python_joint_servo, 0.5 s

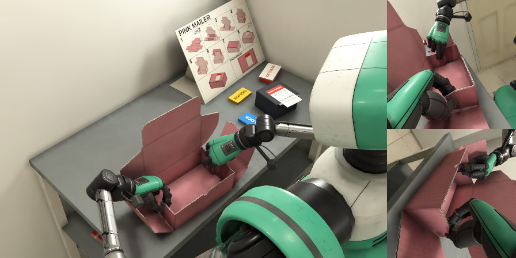R joints 16 43 -39 112 43 -45 -51, 463 -109 61, 58 -10 -81, 14 99 -2, 0, tips 14 40 123, 22 52 125, 7 53 125, -10 43 55, -22 41 51. L joints 34 35 -40 80 93 -78 -58, 430 115 57, -25 -19 -95, -14 98 -16, 0, tips 15 -43 122, 23 -54 123, 4 -57 125, -10 -41 57, -21 -41 52. Torso joints 377. Base. Camera -145 510 983, 55 -49 -67, -66 -75 0
right.servo_j([0.285, 0.754, -0.688, 1.959, 0.747, -0.783, -0.894])
right.gripper.move(0.000)
right.move_thumb(0.014, 0.040, 0.123)
right.move_index(0.022, 0.052, 0.125)
right.move_middle(0.007, 0.053, 0.125)
right.move_ring(-0.010, 0.043, 0.055)
right.move_little(-0.022, 0.041, 0.051)
left.servo_j([0.599, 0.607, -0.693, 1.396, 1.625, -1.360, -1.021])
left.gripper.move(0.000)
left.move_thumb(0.015, -0.043, 0.122)
left.move_index(0.023, -0.054, 0.123)
left.move_middle(0.004, -0.057, 0.125)
left.move_ring(-0.010, -0.041, 0.057)
left.move_little(-0.021, -0.041, 0.052)
torso.move(0.377)
base.move(0.000, 0.000, 0.000)

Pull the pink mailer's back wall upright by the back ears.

right.servo_j([0.292, 0.749, -0.694, 1.937, 0.755, -0.784, -0.903])
right.move_thumb(0.022, 0.066, 0.111)
right.move_index(0.020, 0.039, 0.118)
right.move_middle(0.005, 0.041, 0.120)
right.move_ring(-0.010, 0.044, 0.055)
right.move_little(-0.021, 0.041, 0.051)
left.servo_j([0.666, 0.543, -0.719, 1.253, 1.644, -1.442, -1.000])
left.move_thumb(0.018, -0.062, 0.113)
left.move_index(0.021, -0.047, 0.120)
left.move_middle(0.005, -0.044, 0.118)
left.move_ring(-0.011, -0.042, 0.057)
left.move_little(-0.021, -0.042, 0.051)
